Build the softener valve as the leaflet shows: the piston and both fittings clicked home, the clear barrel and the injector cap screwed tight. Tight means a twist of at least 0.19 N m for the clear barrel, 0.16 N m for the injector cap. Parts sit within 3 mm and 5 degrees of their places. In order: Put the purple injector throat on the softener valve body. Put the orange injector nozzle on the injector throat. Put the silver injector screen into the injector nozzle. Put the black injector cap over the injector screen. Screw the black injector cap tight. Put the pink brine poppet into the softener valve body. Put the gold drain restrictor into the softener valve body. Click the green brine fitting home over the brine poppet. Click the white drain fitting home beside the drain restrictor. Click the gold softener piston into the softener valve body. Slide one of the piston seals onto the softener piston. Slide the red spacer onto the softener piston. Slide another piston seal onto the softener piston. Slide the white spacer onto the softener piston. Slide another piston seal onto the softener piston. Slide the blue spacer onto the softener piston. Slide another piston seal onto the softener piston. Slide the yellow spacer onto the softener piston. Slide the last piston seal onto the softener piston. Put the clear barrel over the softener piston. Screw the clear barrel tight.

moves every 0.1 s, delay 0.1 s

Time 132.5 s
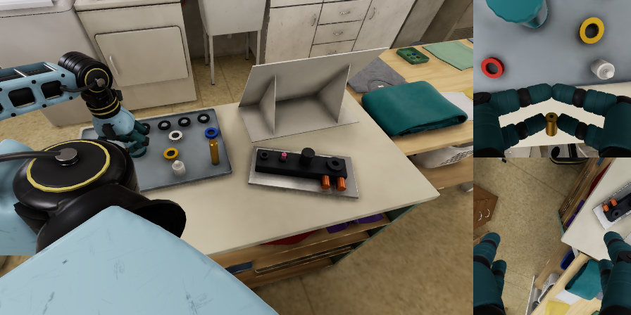C552 R619526281500600500431500572112t519434631i519566631m481566631r481434631e582503222 L432613346500600503600500505000t518506608i519493609m481487608r481512609e394540280 E546552

L534489503502531500500e502504520
L534489502502531499500
L534489503502531499500
L534489503502531499500
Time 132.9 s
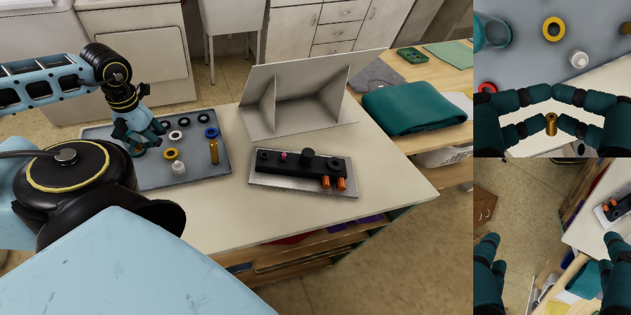C552 R618526281500600500431500572112t519434631i519566631m481566631r481434631e582503221 L443610347501600505595501469000t518506608i519493609m481487608r481512609e395541286 E546552

L534489503502531499500
L534489503502531498500
L535489503502531498500e506507525
L535490503502531498500e507509526
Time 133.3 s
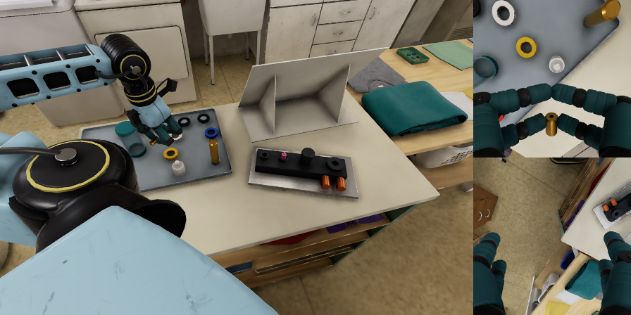C552 R618527281500600500431500572112t519434631i519566631m481566631r481434631e582503221 L455606348504600506578500438000t518506608i519493609m481487608r481512609e396542294 E546552

L536491503502531497500
L538492503503531495500
L541494504504530493500
L544496504505528490500
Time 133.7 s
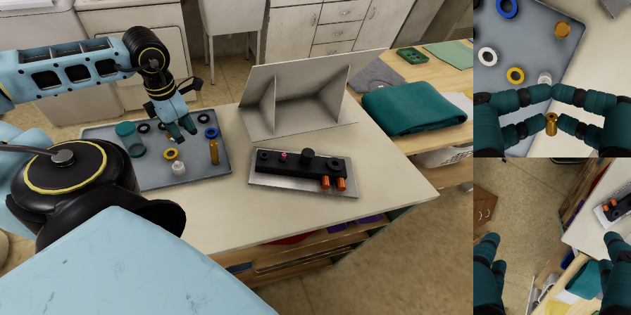C552 R618527281500600500431500572112t519434631i519566631m481566631r481434631e582503221 L467604350510599506551500414000t518506608i519493609m481487608r481512609e399545302 E546552

L547499505506526486500
L550503505507524482500
L552507505507521478500
L552511505507518475500
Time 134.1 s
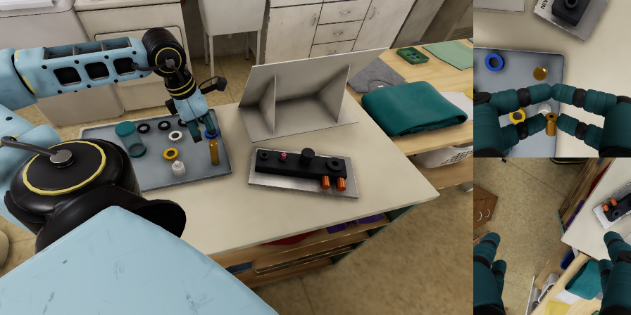C552 R618527281500600500431500572112t519434631i519566631m481566631r481434631e582503221 L484605352529595507525499403000t518506608i519493609m481487608r481512609e402547309 E546552

L551514505506513472500
L550515505505509470500e506510511
L547515505505504469500
L543514504505499468500
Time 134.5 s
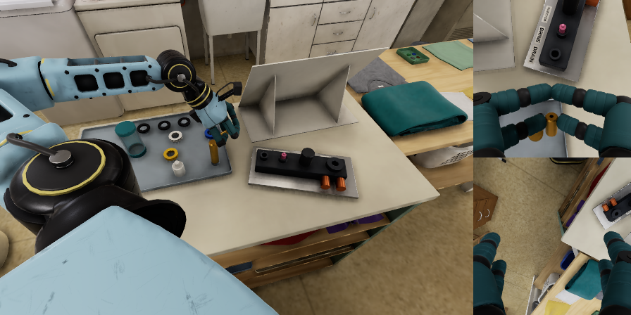C552 R618526281500600500431500572112t519434631i519566631m481566631r481434631e582503221 L502609354559581506511499401000t518506608i519493609m481487608r481512609e405549313 E546552

L537513504505494469500
L531511503505489470500
L524508502506485472500
L519506501507482474500
